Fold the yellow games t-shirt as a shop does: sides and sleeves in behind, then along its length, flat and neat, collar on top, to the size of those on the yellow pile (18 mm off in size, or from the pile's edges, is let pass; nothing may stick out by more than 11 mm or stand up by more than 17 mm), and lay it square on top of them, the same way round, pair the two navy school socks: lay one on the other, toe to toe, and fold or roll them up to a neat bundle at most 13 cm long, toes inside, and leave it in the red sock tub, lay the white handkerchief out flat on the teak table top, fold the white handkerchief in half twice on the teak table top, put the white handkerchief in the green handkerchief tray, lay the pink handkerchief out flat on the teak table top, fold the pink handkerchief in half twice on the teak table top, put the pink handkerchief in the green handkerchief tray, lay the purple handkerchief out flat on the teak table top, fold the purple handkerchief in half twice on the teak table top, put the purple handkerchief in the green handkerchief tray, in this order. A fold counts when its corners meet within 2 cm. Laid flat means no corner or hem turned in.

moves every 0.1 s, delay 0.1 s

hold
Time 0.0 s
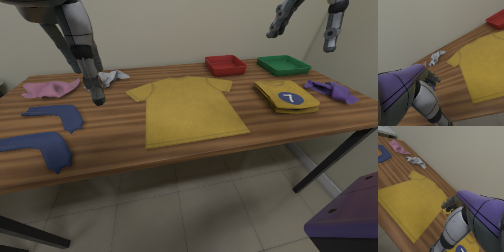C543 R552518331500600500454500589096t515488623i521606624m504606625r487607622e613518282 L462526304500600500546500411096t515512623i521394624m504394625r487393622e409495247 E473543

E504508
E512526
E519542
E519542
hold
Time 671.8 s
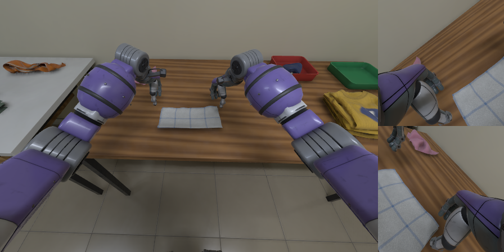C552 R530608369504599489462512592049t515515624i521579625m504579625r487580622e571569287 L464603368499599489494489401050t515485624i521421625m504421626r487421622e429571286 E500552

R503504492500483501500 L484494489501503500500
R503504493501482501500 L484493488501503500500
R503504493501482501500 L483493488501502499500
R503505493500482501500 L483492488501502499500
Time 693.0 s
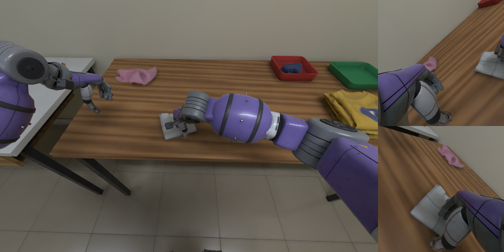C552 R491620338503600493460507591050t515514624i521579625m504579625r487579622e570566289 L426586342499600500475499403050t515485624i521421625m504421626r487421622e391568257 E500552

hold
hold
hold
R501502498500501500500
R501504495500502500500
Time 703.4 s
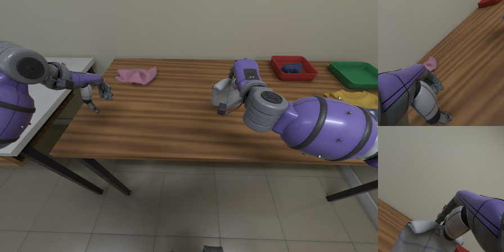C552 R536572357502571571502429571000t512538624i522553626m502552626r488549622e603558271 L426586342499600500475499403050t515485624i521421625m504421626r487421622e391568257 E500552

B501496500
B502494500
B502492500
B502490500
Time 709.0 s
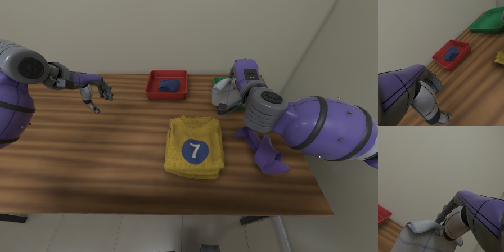C552 R536572356501571571502429571000t512538624i522553626m502552626r488549622e602558271 L425586342499600500475499403050t515485624i521421625m504421626r487421622e390568256 E500552

B505480500
B504482500
B504484499
B503485499
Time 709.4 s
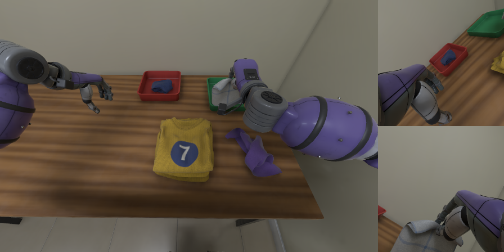C552 R536572356501571571502429571000t512538624i522553626m502552626r488549622e602558271 L426586342499600500475499403050t515485624i521421625m504421626r487421622e390568256 E500552

B503487500
B503489500
B502491500
B502492500
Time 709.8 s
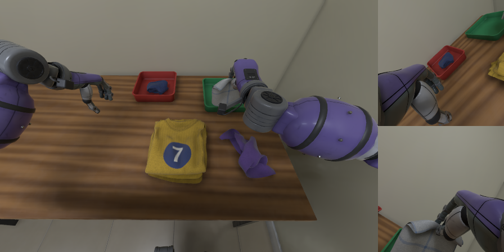C552 R536572356501571571502429571000t512538624i522553626m502552626r488549622e602558271 L426586342499600500475499403050t515485624i521421625m504421626r487421622e391568256 E500552

B501494500
B501496500
hold
hold
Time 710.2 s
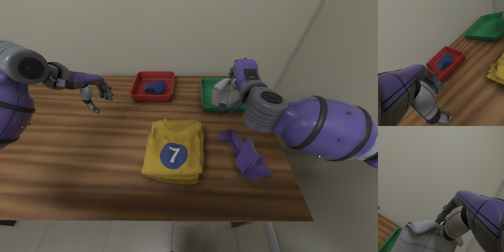C552 R536572356501571571502429571000t512538624i522553626m502552626r488549622e603558271 L426586342499600500475499403050t515485624i521421625m504421626r487421622e391568257 E500552

hold
hold
hold
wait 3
R502500508
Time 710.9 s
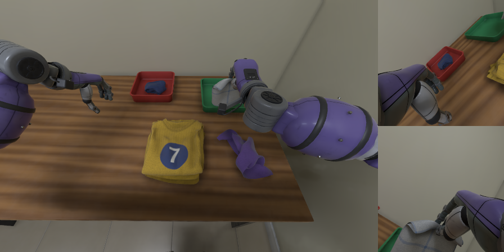C552 R536572356502571571502429571000t512538624i522553626m502552626r488549622e603558271 L426586342499600500475499403050t515485624i521421625m504421626r487421622e391568257 E500552

R503500517
R503500521
R504500522
R504499522
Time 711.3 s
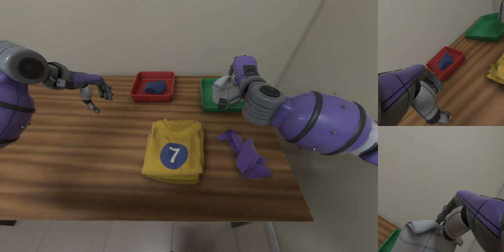C552 R537572362502571571502429571000t512538624i522553626m502552626r488549622e602558273 L426586342499600500475499403050t515485624i521421625m504421626r487421622e391568257 E500552

R504499523500499500500
R504500523e495495508
R504501523e494495509
R504500524
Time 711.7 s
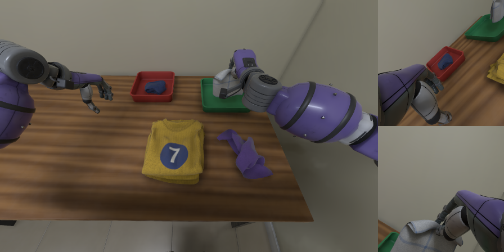C552 R539572372501571571501429571000t512538624i522553626m502552626r488549622e599557276 L426586342499600500475499403050t515485624i521421625m504421626r487421622e391568257 E500552

R504500524
R504500524
R503501524500499500500
R503502525
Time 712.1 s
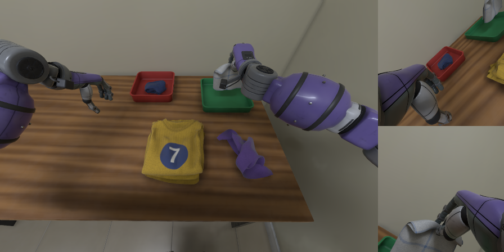C552 R540572383501571571501429571000t512538624i522553626m502552626r488549622e595556280 L426586342499600500475499403050t515485624i521421625m504421626r487421622e391568257 E500552

R503503525e488497511
R502508526e485499512
R503514527e482503511
R503520527e479507510
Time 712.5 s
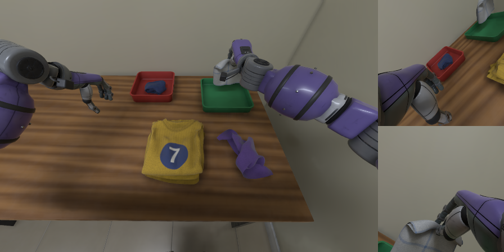C552 R541574394500571571500429571000t512538624i522553626m502552626r488549622e590555284 L426586342499600500475499403050t515485624i521421625m504421626r487421622e391568257 E500552

R502524525e477509510
R501525519
R501525513
R501524504500499500500
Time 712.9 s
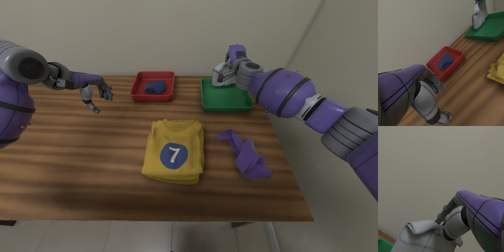C552 R542584404500571570500430571000t512538624i522553626m502552626r488549622e581559288 L426586342499600500475499403050t515485624i521421625m504421626r487421622e391568257 E500552

R500525497
R500522493
R500522491
R501520490
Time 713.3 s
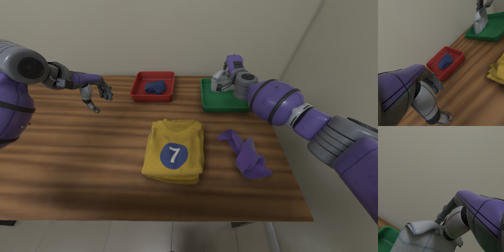C552 R542594404500571570499430571000t512538624i522553626m502552626r488549622e577564287 L426586342499600500475499403050t515485624i521421625m504421626r487421622e391568257 E500552

R501520489499501500500e503507494
R501519487497501500500e506504494
R500517485496500500500
R500517484495499500500
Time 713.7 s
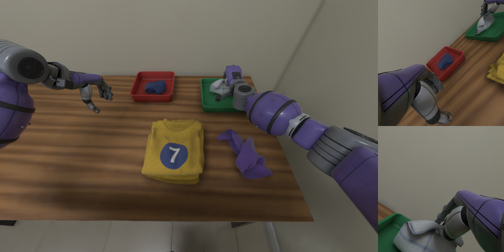C552 R542602399500572569500431572000t512538624i522553626m502552626r488549621e579568284 L426586342500600500475499403050t515485624i521421625m504421626r487421622e391568257 E500552

R500517484495500500500
R501514486493500500500
R500514487491500500500
R501512489490500500500
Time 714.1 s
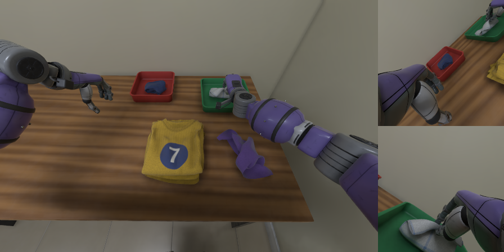C552 R542610392500578563500437578000t512538624i522553626m502552626r488549621e582570281 L426586342500600500475499403050t515485624i521421625m504421626r487421622e391568257 E500552

R500511490489500500500
R500509493489500500500
R500509496489500500500
R501508500490500500500
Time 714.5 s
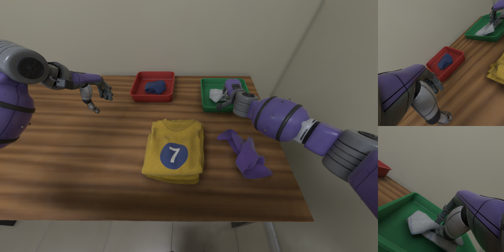C552 R543615388500586551500449586000t512538624i522553626m502552626r488549621e584567282 L426586342499600500475499403050t515485624i521421625m504421626r487421622e391568257 E500552

R500507503490500500500
R500507505491500500500
R499505505492500500500e492488511
R499503503m503485492
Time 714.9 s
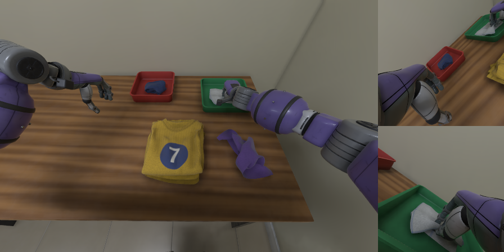C552 R543618388500592538500462592000t512538624i522553626m502552626r488549621e582563286 L426586342499600500475499403050t515485624i521421625m504421626r487421622e391568257 E500552

hold
hold
hold
hold
R500498500497500500500
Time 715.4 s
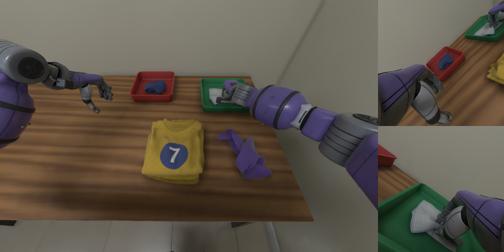C552 R543619389500594535500465594000t512538624i522553626m503552626r488548621e581561287 L426586342499600500475499403050t515485624i521421625m504421626r487421622e391568257 E500552

R500496499494500500500
R500494498493500500500
R500494496492499500500
R500495495491499500500
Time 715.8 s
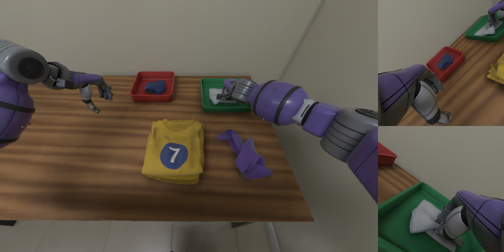C552 R543618388500596528500472596000t512538624i522553626m503552626r488548621e581558289 L426586342499600500475499403050t515485624i521421625m504421626r487421622e391568257 E500552

R500496496490500500500
R500499495490500500500
R500499494490500499500
R501500494491500499500
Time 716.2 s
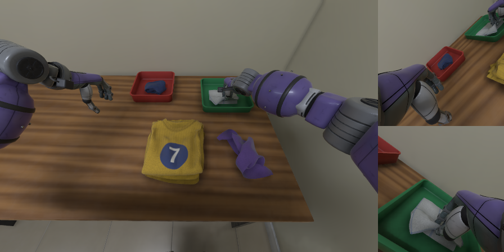C552 R543616385500599515500485599000t512538624i522553626m503552626r488548621e580554291 L426586342499600500475499403050t515485624i521421625m504421626r487421622e391568257 E500552

R500500495492500500500
R500501494493500500500
R500500495494500500500
R500500497496500500500e498495502
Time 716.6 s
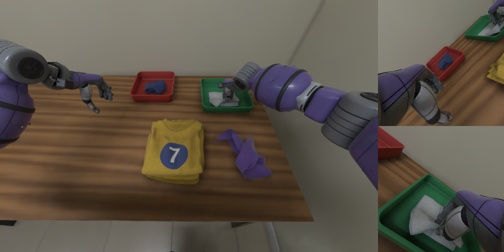C552 R543617382500600503500497600000t512538624i522553626m503552626r488548621e579552292 L426586342499600500475499403050t515485624i521421625m504421626r487421622e391568257 E500552

Re499496502
hold
hold
hold
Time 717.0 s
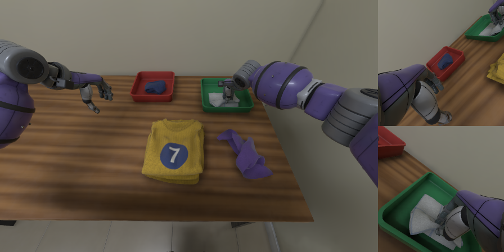C552 R543617381500600500500500600000t512538624i522553626m503552626r488548621e578550293 L426586342499600499475499403050t515485624i521421625m504421626r487421622e391568257 E500552

hold
R500491501501500500500
R500481502503500500500
R500475504504500500500
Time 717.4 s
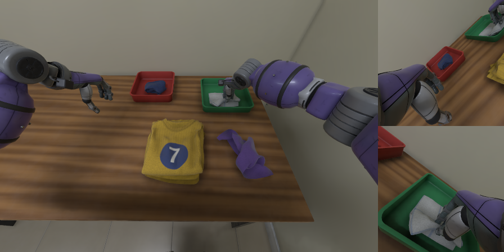C552 R543614382501600501500499600000t512538624i522553626m503552626r488548621e579550293 L426586342500600500475499403050t515485624i521421625m504421626r487421622e391567257 E500552

R500473505504500501500
R500471507505500501500
R500470509505500500500
R500470511505500500500e501486502
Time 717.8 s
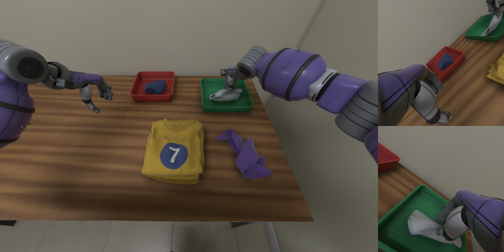C552 R543602384500600508500492600000t512538624i522553626m503552626r488548621e582546292 L426586342500600500475499403050t515485624i521421625m504421626r487421622e391567257 E500552

R499471514506500500500e499486503
R500474516507500500500
R499478517508500500500
R499478522509500500500
